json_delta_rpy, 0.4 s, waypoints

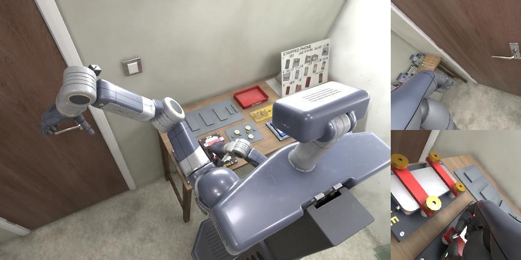R 373 7 892, 1 -1 -100, 94 35 0, 11, tips 18 28 107, 18 64 108, 7 44 67, -10 42 60, -21 40 54. L 423 528 1367, 0 0 -100, -59 -80 0, 96, tips 15 12 123, 21 -106 124, 4 -106 125, -13 -107 122, -28 -104 102. Base. Camera -95 392 1919, 53 -29 -80, -44 -90 4

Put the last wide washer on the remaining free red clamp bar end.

{"right": {"position": {"x": 0.1, "y": 0.1, "z": 1.6}, "rotation": {"roll": 0.5, "pitch": 0.5, "yaw": -0.3}, "grip": 0.17, "thumb": {"thumb_x": -1.0, "thumb_y": -2.8, "thumb_z": 0.0}, "index": {"index_x": -1.0, "index_y": 4.6, "index_z": 0.1}, "middle": {"middle_x": 0.0, "middle_y": 0.0, "middle_z": 4.0}, "ring": {"ring_x": 0.0, "ring_y": -1.0, "ring_z": 2.5}, "little": {"little_x": 0.0, "little_y": -0.5, "little_z": 3.0}}, "left": {"position": {"x": 0.3, "y": -0.4, "z": 0.1}, "rotation": {"roll": 0.2, "pitch": 0.0, "yaw": 0.1}}, "base": {"forward": -0.1, "left": 0.0, "turn_left": 0.0}}
